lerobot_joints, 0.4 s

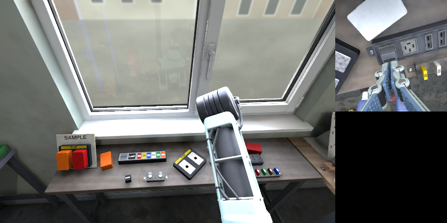R joints -20 62 -37 76 31 66 144, 568 -31 93, -23 -6 -97, 26 -96 0, 2. Torso joints 426. Base. Camera 5 154 776, 78 17 -60, 22 -98 0
{"j1.pos": -19.9, "j2.pos": 62.3, "j3.pos": -37.0, "j4.pos": 75.6, "j5.pos": 31.0, "j6.pos": 66.0, "j7.pos": 144.0, "grip.pos": 1, "t1.pos": 425.6, "forward.pos": 0.0, "left.pos": 0.0, "turn_left.pos": 0.0}

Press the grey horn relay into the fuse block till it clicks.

{"j1.pos": -19.9, "j2.pos": 62.6, "j3.pos": -36.8, "j4.pos": 75.6, "j5.pos": 31.1, "j6.pos": 65.8, "j7.pos": 144.1, "grip.pos": 0, "t1.pos": 425.6, "forward.pos": -0.1, "left.pos": 0.0, "turn_left.pos": 0.0}
